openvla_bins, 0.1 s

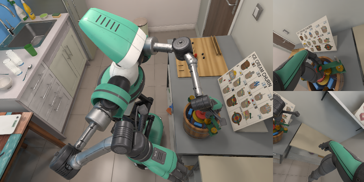R 93 238 529, 13 59 80, 94 19 -29, 96, tips 15 -12 123, 21 106 124, 4 106 125, -13 107 122, -28 104 102. L 380 120 816, 13 59 80, -84 49 -23, 22, tips 15 -26 124, 24 -63 126, 6 -63 125, -10 -43 56, -22 -42 51. Base. Camera 1004, -13 -59 -80

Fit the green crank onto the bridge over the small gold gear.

128 128 128 128 128 128 255 128 128 128 128 128 128 128 128 128 128 128 128 128 128 128 128 128 128 128 128 128 19 128 128 128 128 128 128 128 128 128 128 128 128 128 128 128 128 128 128
